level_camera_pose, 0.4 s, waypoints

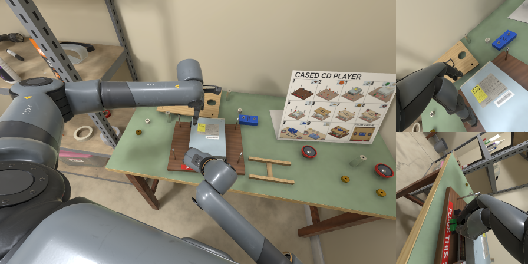R -3 621 322, 16 87 47, -86 -10 49, 0, tips 17 35 124, 24 58 125, 6 44 75, -13 40 67. L -2 531 491, -5 96 -28, -15 -28 -95, 96, tips 16 13 122, 29 -105 124, 6 -107 125, -13 -40 67. Base. Camera 1494, 0 80 60, 100 0 0
R499655330516587547414490549000t500500500i500500500m500500500r500500500 L500633373495596472485472405096t500500500i500500500m500500500r500500500 B500500500

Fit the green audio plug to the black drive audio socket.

R499656330516587547414489549000 L499633373495596472485472405096m500499500 B500500501
